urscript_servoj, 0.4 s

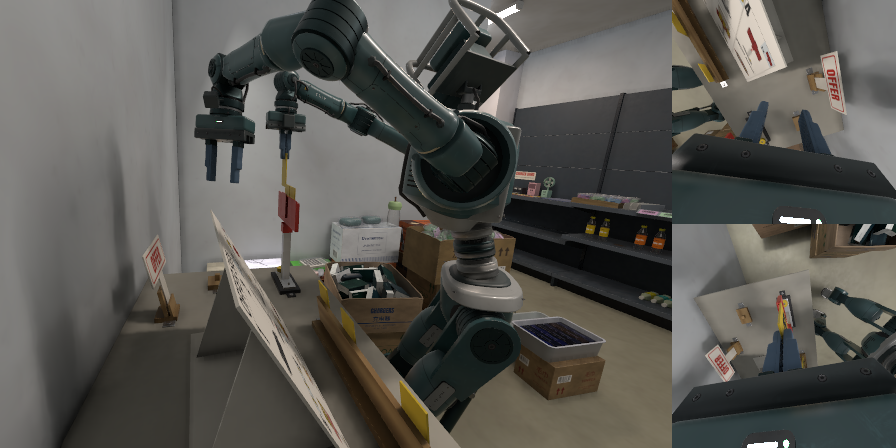R joints 114 12 -92 63 -69 103 -73, 519 -49 379, -1 1 -100, -81 -59 0, 2. L joints 127 36 -123 80 -65 91 -53, 520 266 326, -1 11 -99, 100 4 0, 44. Torso joints 414. Base. Camera 132 841 377, 23 -95 -20, -97 -25 7
servoj([1.9908, 0.2032, -1.6091, 1.1013, -1.2109, 1.7945, -1.2718]) # right
rq_move(251) # right
servoj([2.2172, 0.6336, -2.1419, 1.3987, -1.1344, 1.5916, -0.9254]) # left
rq_move(154) # left
set_torso([0.414])
set_base([0.000, 0.000, 0.0000])

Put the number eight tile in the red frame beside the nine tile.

servoj([1.9692, 0.1983, -1.6386, 1.1408, -1.2049, 1.7354, -1.2330]) # right
rq_move(255) # right
servoj([2.2159, 0.6332, -2.1423, 1.3991, -1.1349, 1.5902, -0.9248]) # left
set_base([0.000, 0.000, 0.0002])
